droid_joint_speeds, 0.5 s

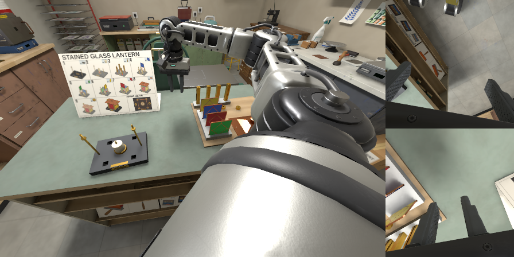R joints 95 70 -89 87 -88 95 -102, 450 -429 171, 0 1 -100, 87 49 0, 33. L joints 136 49 -94 135 -47 91 -95, 237 149 300, 0 0 -100, 0 100 0, 110. Torso joints 467. Base. Head -53 47. Camera 88 -64 460, 41 -55 -73, -80 -60 0

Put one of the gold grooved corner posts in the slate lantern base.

[-0.07, 0.14, 0.04, -0.52, -0.07, -0.02, -1.22, 0.70, 0.00, 0.00, 0.00, 0.00, 0.00, 0.00, 0.00, 0.00, 0.000, 0.000, 0.000, 0.000, 0.00, 0.00]
